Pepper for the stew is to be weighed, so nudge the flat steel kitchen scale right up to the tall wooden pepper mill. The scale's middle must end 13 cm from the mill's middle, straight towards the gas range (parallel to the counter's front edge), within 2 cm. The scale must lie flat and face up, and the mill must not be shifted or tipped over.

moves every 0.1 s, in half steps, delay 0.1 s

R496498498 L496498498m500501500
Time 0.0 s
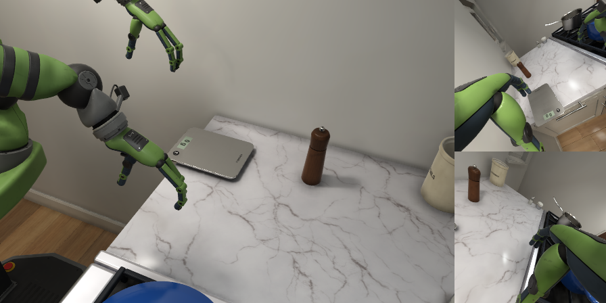C539 R462643395500600500592500461118t515472641i523610644m506610644e359551360 L451619490500600500408500539118t515527641i523390644m506390644e336541511

L500510500502512500500t500495502i500506500m500506500
L504528504502532498500t500489502i500512500m500512500
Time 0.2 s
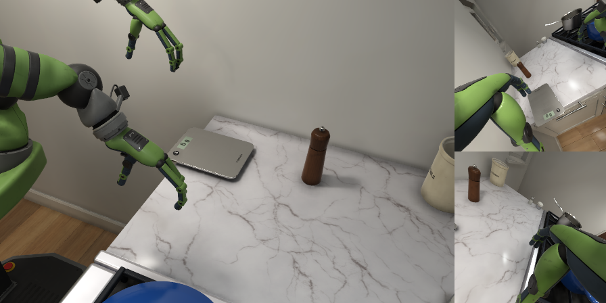C539 R462643395500600500592500461118t515472641i523610644m506610644e359551360 L451619490500600500408500539118t515528641i523390644m506390644e336541511

L509552505504550498500t500489502i500512500m500512500
R498498500 L509574507504564498500t500494501i500505500m500505500
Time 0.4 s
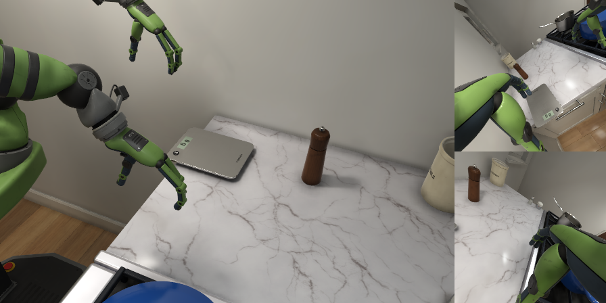C539 R462643395500600500592500461118t515472641i523610644m506610644e359551360 L451620490500600501411500545113t515523643i523396644m506395644e338541513

L509588507506570495500t500497500i500505500m500505500
L509594505506574495500t500498502
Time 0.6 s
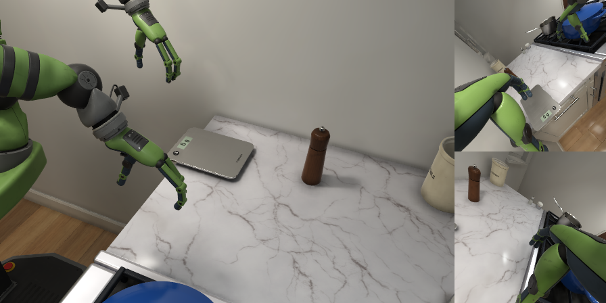C539 R462643395500600500592500461118t515472641i523610644m506610644e359551360 L452628491501600502423500564100t515517643i523402644m506402644e343542516

L507596505505576493500
L507598505503576494500
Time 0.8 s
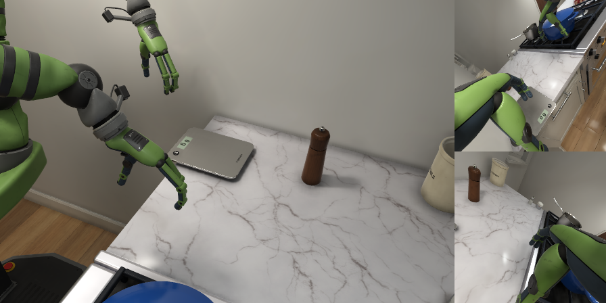C539 R462643395500600500592500461118t515472641i523610644m506610644e359551360 L453635492502600503435499576097t515516644i523404644m506404644e350543518

L505598506503576494500
L505598506503576492500t500497500
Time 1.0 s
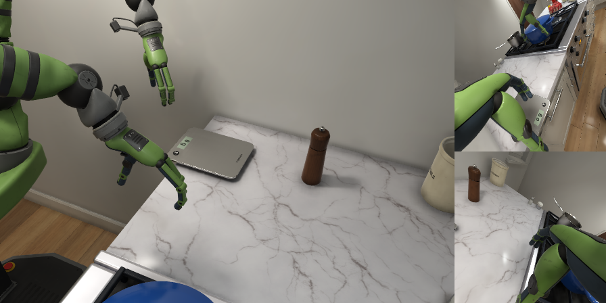C539 R462643395500600500592500461118t515472641i523610644m506610644e359551360 L454646492505600503459499591095t515515645i523405644m506405644e359543517

L502598504503578492500
L502598504501578492500
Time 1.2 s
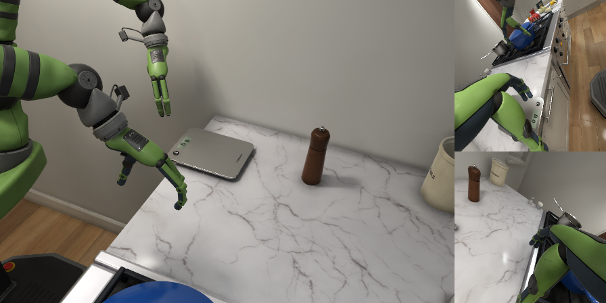C539 R462643395500600500592500461118t515472641i523610644m506610644e359551360 L455654493508600502480499598093t516513645i523405644m506405644e371542511

L500594504499574494500
L500584504499570494500
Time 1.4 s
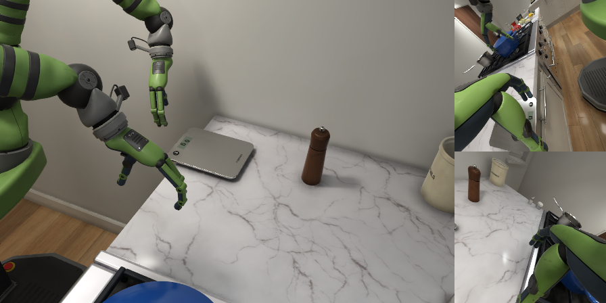C539 R462643395500600500592500461118t515472641i523610644m506610644e359551360 L455663493510599501503499600093t515513646i523405644m506405644e382544505

L498568502499564494500t500500499
L498554502499558494500
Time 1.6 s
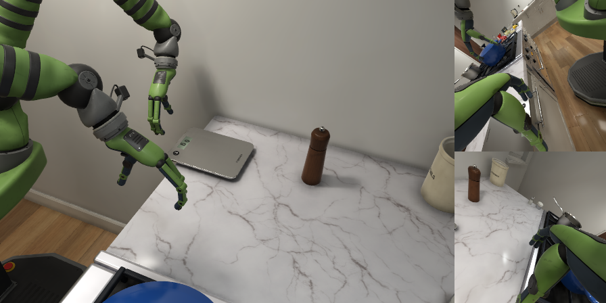C539 R462643395500600500592500461118t515472641i523610644m506610644e359551360 L456670494511599498524499597092t515513645i523405644m506405644e393547500

L498536500500542496500
L498518500500524498500
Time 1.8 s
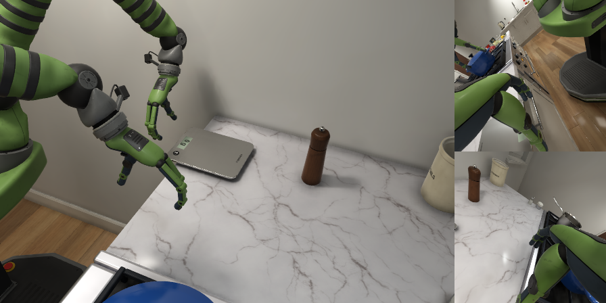C539 R462643395500600500592500461118t515472641i523610644m506610644e359551360 L456675494512599496540499592093t515513644i523405644m506405644e400550498

hold
hold
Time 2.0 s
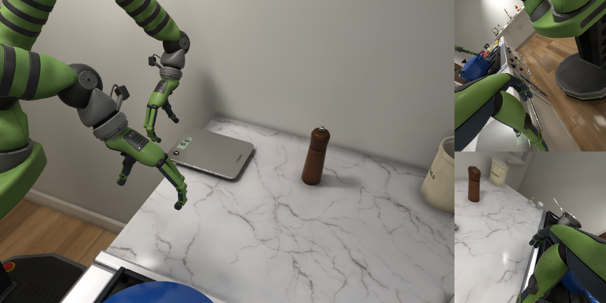C539 R462643395500600500592500461118t515472641i523610644m506610644e359551360 L456676494513599494545499589094t515514644i523405644m506405644e403552497

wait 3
L496496498
hold
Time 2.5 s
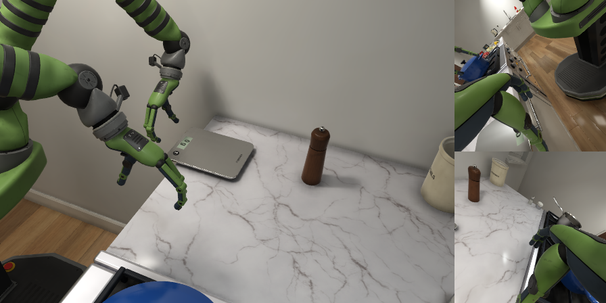C539 R462643395500600500592500461118t515472641i523610644m506610644e359551360 L456676494513599494546499589094t515514644i523405644m506405644e403552497

hold
hold
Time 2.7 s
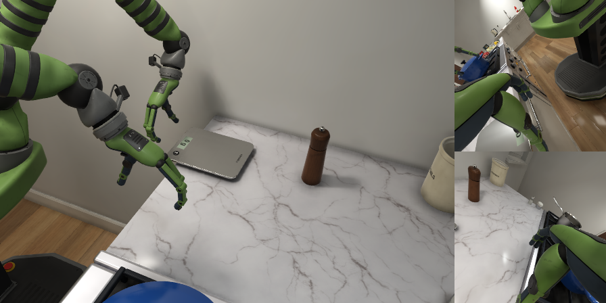C539 R462643395500600500592500461118t515472641i523610644m506610644e359551360 L456676493513599495546499589094t515514644i523405644m506405644e403552497

L504516496
L513532493
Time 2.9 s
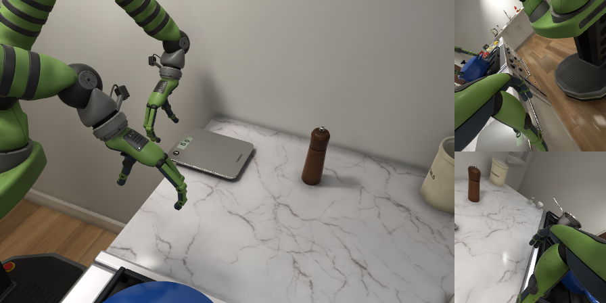C539 R462643395500600500592500461118t515472641i523610644m506610644e359551360 L456676493513599495546499589094t515514644i523405644m506405644e403552497

L523538489
L531530487
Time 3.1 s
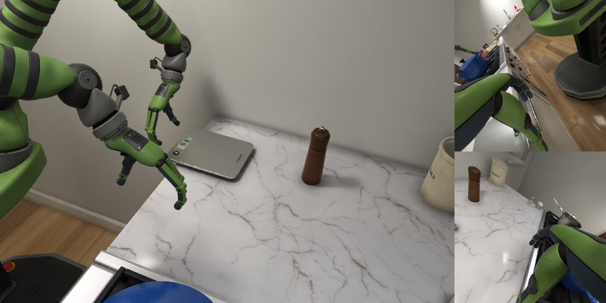C539 R462643395500600500592500461118t515472641i523610644m506610644e359551360 L457679493512599495546499589094t515514644i523405644m506405644e405553497

L535516486500504498500
L539506488500508498500
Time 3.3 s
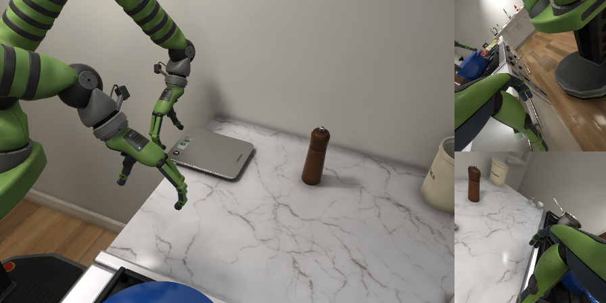C539 R462643395500600500592500461118t515472641i523610644m506610644e359551360 L460682492512599495546499589094t515514644i523405644m506405644e409555495

L543500491500512498500
L549498493500518500500
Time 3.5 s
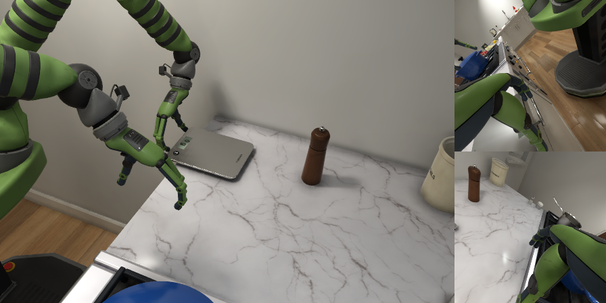C539 R462643395500600500592500461118t515472641i523610644m506610644e359551360 L464683491513599494548499588094t516514644i523405644m506405644e411557494

L559498492500524500500t498500500
L569498486500528500500t497500500
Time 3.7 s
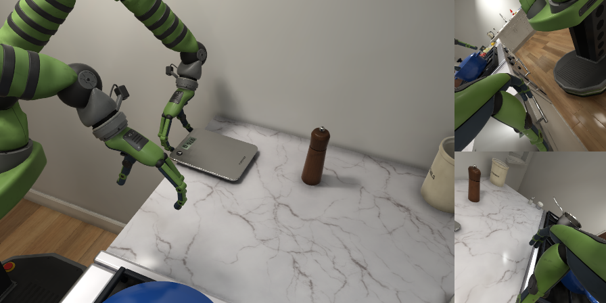C539 R462643395500600500592500461118t515472641i523610644m506610644e359551360 L467683491512599494551499586094t517514644i523405644m506405644e414559493

L576498480500530498500e555550470
L582496473500530498500e557554466
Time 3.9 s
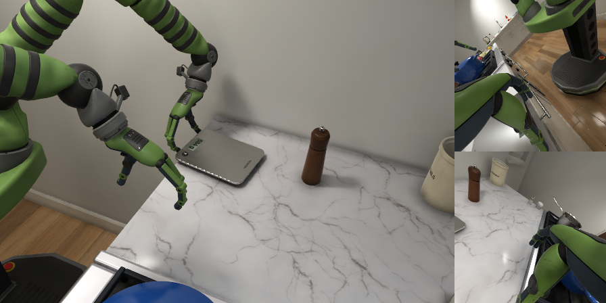C539 R462643395500600500592500461118t515472641i523610644m506610644e359551360 L474683490511599492559499580093t517514645i523405644m506405644e419563492

L582496463500528498500t497500500
L581496453500526498500t496500500
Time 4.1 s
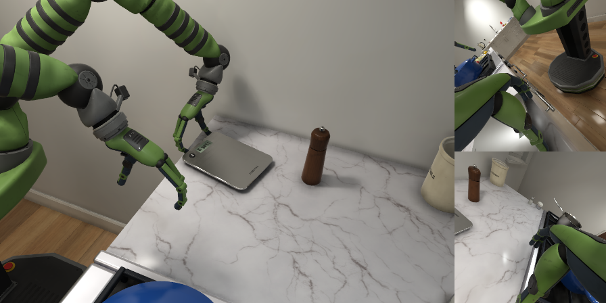C539 R462643395500600500592500461118t515472641i523610644m506610644e359551360 L481683487511599491566499575094t516514645i523405644m506405644e423567489

L577498445500522498500
L570498438502516500500
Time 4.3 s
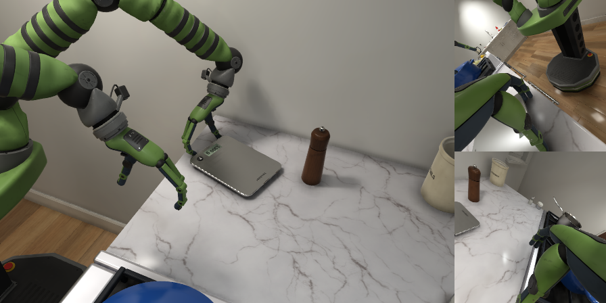C539 R462643395500600500592500461118t515472641i523610644m506610644e359551360 L488683484510599490572499570094t516514645i523405644m506405644e428572486

L563498433500510500500
L558498425500504498500e532546460
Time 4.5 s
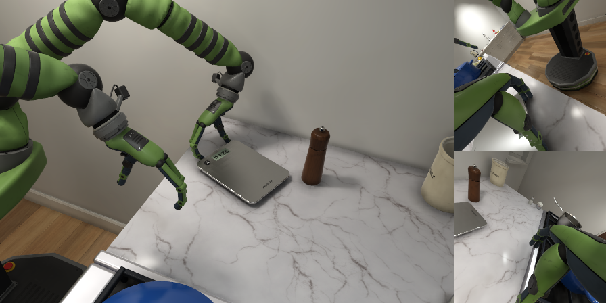C539 R462643395500600500592500461118t515472641i523610644m506610644e359551360 L494683479509599491575499567094t515514645i523405644m506405644e431576484

L552498422500498498500m499500500
L547496418500492498500
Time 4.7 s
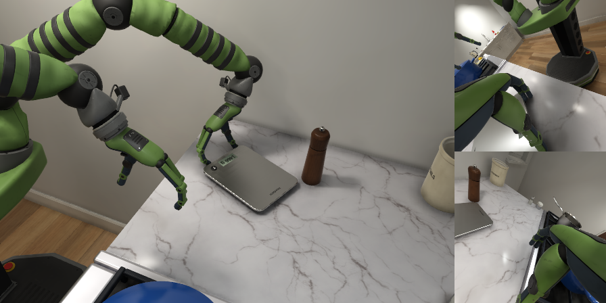C539 R462643395500600500592500461118t515472641i523610644m506610644e359551360 L499683473509599490575499566094t515514645i523405644m507405644e434580481

L545496415500488498500
L545496417500484498500
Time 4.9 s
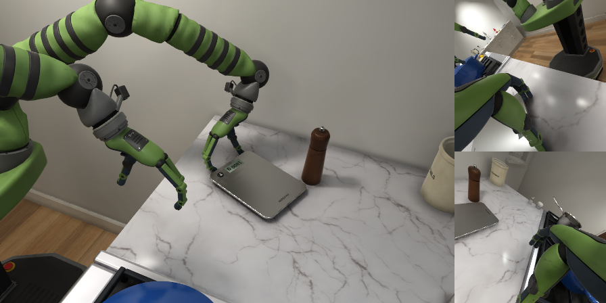C539 R462643395500600500592500461118t515472641i523610644m506610644e359551360 L503683466510599491573499568094t514514645i523405644m506405644e436583477

L545496417500480498500
L547496418500480498500
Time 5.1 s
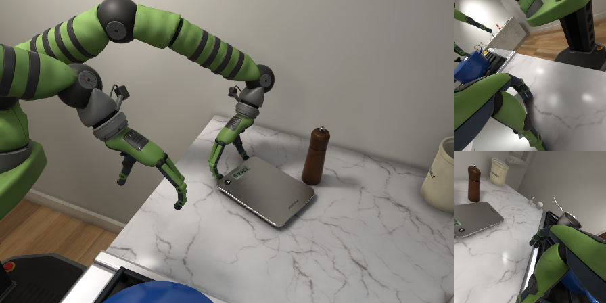C539 R462643395500600500592500461118t515472641i523610644m506610644e359551360 L507683459510599491570499571094t514514645i523405644m506405644e437586475

L548498420500478498500t499500500
L548498426500480498500e520544466
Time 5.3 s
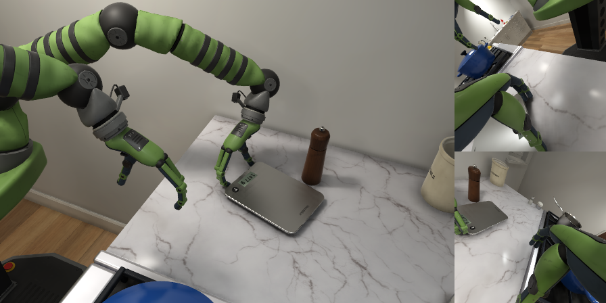C539 R462643395500600500592500461118t515472641i523610644m506610644e359551360 L511683452511599492566499575094t514514645i523405644m506405644e439588472

L545498435498482498500t500501500e519544470
L539496448498484498500m499499500
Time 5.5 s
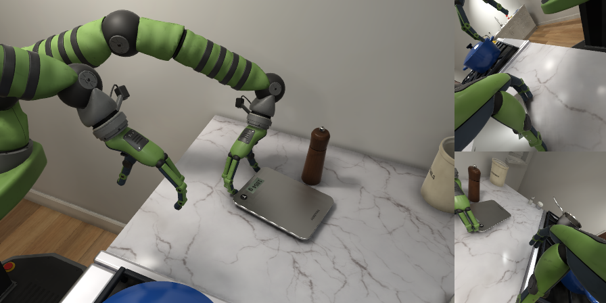C539 R462643395500600500592500461118t515472641i523610644m506610644e359551360 L516683446511599493561499579094t514514645i523405644m506405644e440592469

L530496461500488498500
L521496472500490500500
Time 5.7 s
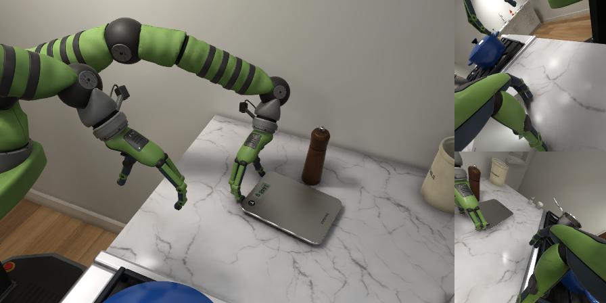C539 R462643395500600500592500461118t515472641i523610644m506610644e359551361 L519683442512599493557499582094t514514645i523405644m506405644e441595467

L512498481
hold
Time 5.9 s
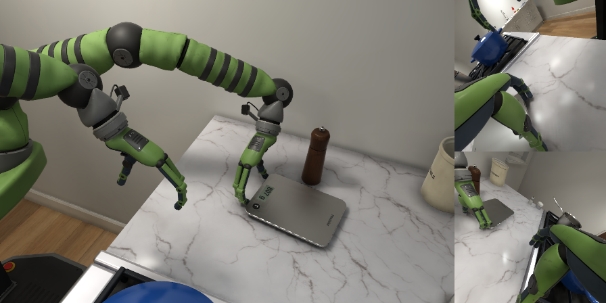C539 R462643395500600500592500461118t515472641i523610644m506610644e359551361 L521683440512599493556499583095t514514645i523405644m506404644e442597466

Lt500499500
Lm499500500
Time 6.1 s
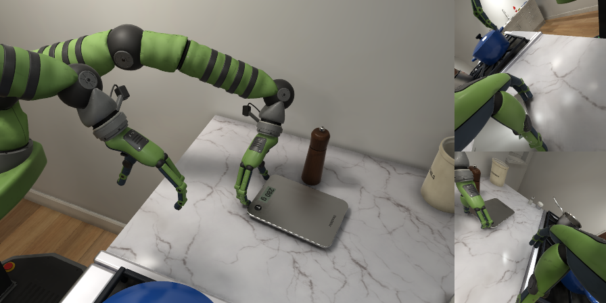C539 R462643395500600500592500461118t515472641i523610644m506610644e359551361 L522683439512599493555499584095t514514645i523405644m506404644e443598466

hold
Lm500501500
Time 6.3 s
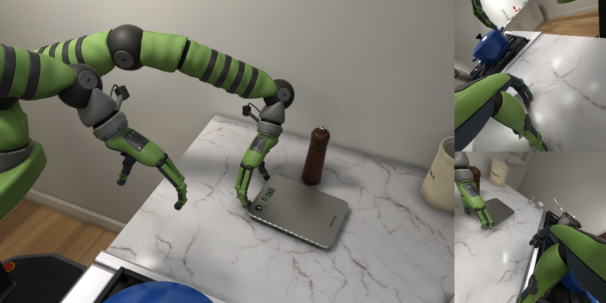C539 R462643395500600500592500461118t515472641i523610644m506610644e359551361 L522683438512599493555499584094t514514645i523405644m505404644e443598466

hold
hold
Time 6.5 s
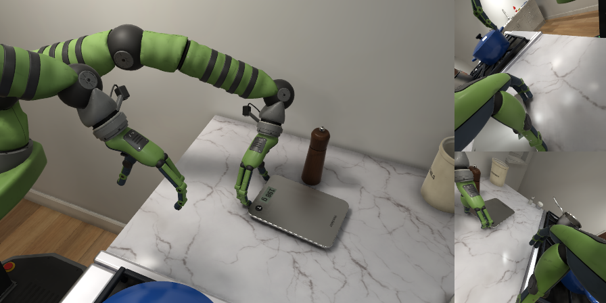C539 R462643395500600500592500461118t515472641i523610644m506610644e359551361 L522683438512599493555499584094t514514645i523405644m505404644e443598466

L496498502
hold
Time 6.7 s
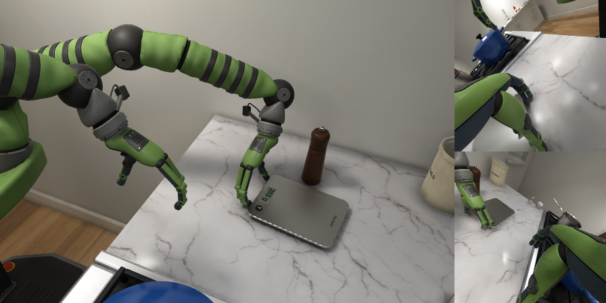C539 R462643395500600500592500461118t515472641i523610644m506610644e359551361 L522683439512599493555499584093t514514645i523405644m506405644e443598466

hold
hold
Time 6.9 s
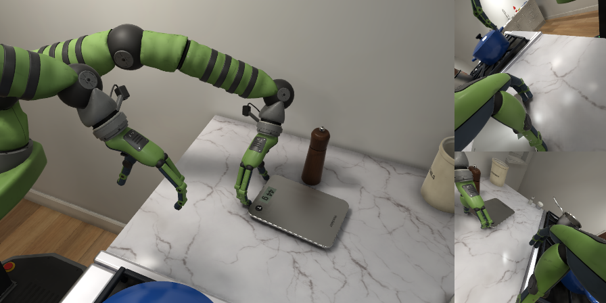C539 R462643395500600500592500461118t515472641i523610644m506610644e359551361 L522683439512599493555499584093t514514645i523405644m506405644e443598466

hold
L483490508t501505498i500494500m501494500
